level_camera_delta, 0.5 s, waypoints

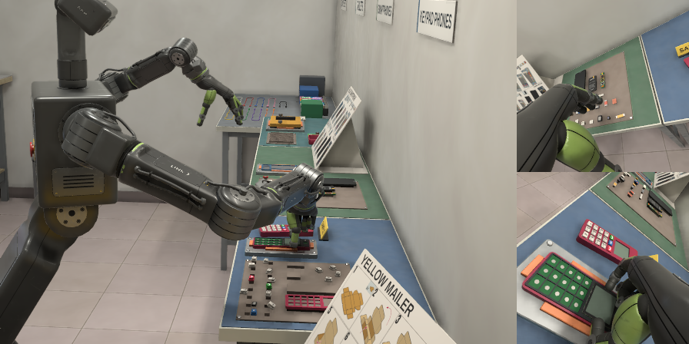R 101 606 1682, -4 100 2, 3 -1 100, 26, tips 16 19 107, 17 74 108, 7 45 62, -10 43 56, -22 42 51. L -101 361 2014, 0 100 0, -95 0 -31, 96, tips 15 12 123, 21 -106 124, 4 -106 125, -13 -107 122, -28 -104 102. Base. Camera 1505, 1 24 97, 100 -3 0

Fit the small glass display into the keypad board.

R500500500500500500504t499497501i500503500m500500500r500499500l500500500 L500500500500500500500 B500500500
